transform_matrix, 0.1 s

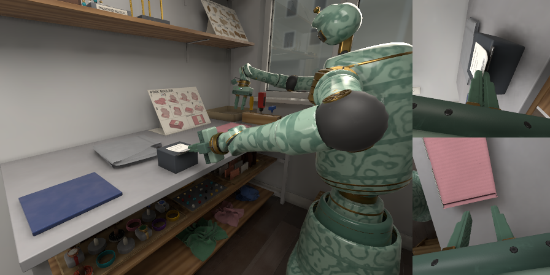R 621 -96 159, 6 24 -97, 100 0 6, 34. L 483 443 91, 94 -2 -34, -34 0 -94, 0. Base. Camera 9 909 338, 63 -72 -30, -76 -65 -2
right matrix: -0.014 0.998 0.056 0.621 0.971 0.001 0.238 -0.096 0.238 0.057 -0.970 0.159; gripper: 0.034
left matrix: -0.023 -0.336 0.942 0.483 -1.000 -0.002 -0.025 0.443 0.011 -0.942 -0.335 0.091; gripper: 0.000
base: 0.000 0.000 0.000

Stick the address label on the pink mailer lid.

right matrix: -0.015 0.998 0.057 0.620 0.971 0.001 0.238 -0.097 0.238 0.059 -0.970 0.160
left matrix: -0.022 -0.339 0.941 0.476 -1.000 -0.004 -0.025 0.443 0.013 -0.941 -0.339 0.104
